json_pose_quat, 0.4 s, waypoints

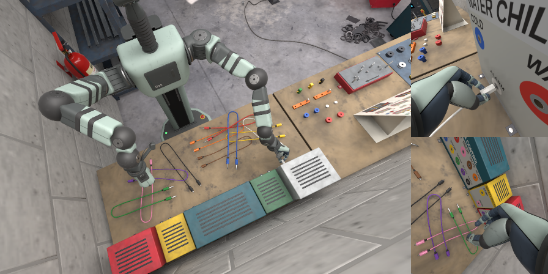R 492 -223 321, -40 -21 -89, 90 8 -42, 12, tips 13 22 105, 13 56 105, 5 37 62, -8 34 56. L 649 389 65, 55 -17 -82, 1 -98 21, 2, tips 13 -30 104, 13 -51 105, 6 -37 52, -8 -36 47. Base. Camera 732 -6 1092, -35 8 -93, 41 91 -8
{"right": {"position": [0.492, -0.223, 0.321], "rotation": [0.083, -0.644, -0.729, 0.216], "gripper": 0.012, "thumb": [0.013, 0.022, 0.105], "index": [0.013, 0.056, 0.105], "middle": [0.005, 0.037, 0.062], "ring": [-0.008, 0.034, 0.056]}, "left": {"position": [0.649, 0.389, 0.065], "rotation": [0.098, 0.952, 0.034, 0.287], "gripper": 0.002, "thumb": [0.013, -0.030, 0.104], "index": [0.013, -0.051, 0.105], "middle": [0.006, -0.037, 0.052], "ring": [-0.008, -0.036, 0.047]}, "base": [0.000, 0.000, 0.000]}

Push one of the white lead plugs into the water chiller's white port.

{"right": {"position": [0.493, -0.223, 0.320], "index": [0.013, 0.056, 0.106], "ring": [-0.008, 0.033, 0.056]}, "left": {"position": [0.662, 0.385, 0.068], "rotation": [0.097, 0.951, 0.037, 0.291], "gripper": 0.000, "thumb": [0.020, -0.061, 0.087], "index": [0.020, -0.019, 0.087], "middle": [0.005, -0.038, 0.052]}}
